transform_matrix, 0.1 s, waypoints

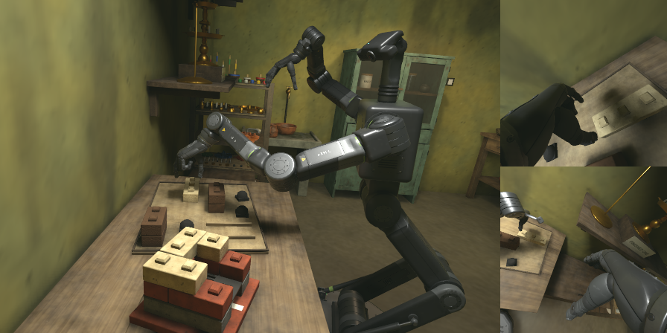R 406 -164 1240, 0 0 -100, 100 0 0, 96, tips 15 -12 123, 21 106 124, 4 106 125, -13 107 122, -28 104 102. L 671 172 915, -1 0 -100, -93 -37 1, 46, tips 15 -5 125, 15 -89 125, 6 -44 74, -10 -40 66, -22 -39 59. Base. Camera 233 1209 1324, 19 -93 -31, -97 -22 8
right matrix: 0.001 1.000 -0.001 0.406 1.000 -0.001 -0.001 -0.164 -0.001 -0.001 -1.000 1.240; gripper: 0.096; thumb: 0.015 -0.012 0.123; index: 0.021 0.106 0.124; middle: 0.004 0.106 0.125; ring: -0.013 0.107 0.122; little: -0.028 0.104 0.102
left matrix: 0.365 -0.931 -0.006 0.671 -0.931 -0.365 -0.003 0.172 0.001 0.007 -1.000 0.915; gripper: 0.046; thumb: 0.015 -0.005 0.125; index: 0.015 -0.089 0.125; middle: 0.006 -0.044 0.074; ring: -0.010 -0.040 0.066; little: -0.022 -0.039 0.059
base: 0.000 0.000 0.000

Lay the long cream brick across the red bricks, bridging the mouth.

right matrix: 0.000 1.000 -0.002 0.406 1.000 0.000 0.000 -0.164 0.000 -0.002 -1.000 1.240
left matrix: 0.342 -0.940 0.000 0.684 -0.940 -0.342 -0.003 0.102 0.003 0.001 -1.000 0.887; ring: -0.010 -0.041 0.065; little: -0.021 -0.039 0.059
